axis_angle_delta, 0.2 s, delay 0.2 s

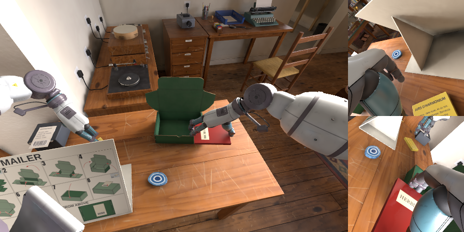R 598 83 892, 10 6 -99, -42 91 1, 119, tips 22 -28 145, 31 138 150, 6 138 151. L 335 525 894, 11 -3 -99, 7 100 -2, 62, tips 21 -2 154, 21 -113 155, 9 -55 93. Base. Head 29 48. Camera 186 37 1438, 58 32 -75, 48 -88 0

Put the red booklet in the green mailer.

right position: 0.8 10.1 -0.3; rotation: -0.02 0.01 1.00 3.2; thumb: -0.2 1.0 0.3; index: -0.1 -1.9 0.6; middle: 0.0 -1.0 0.2
left position: 0.0 0.0 0.0; rotation: -0.90 -0.21 0.38 0.1; gripper: 6.2; thumb: 0.0 0.0 0.0; index: 0.0 0.1 0.0; middle: 0.0 0.0 0.0
base: 0.0 0.0 0.0
head: -0.2 -0.1
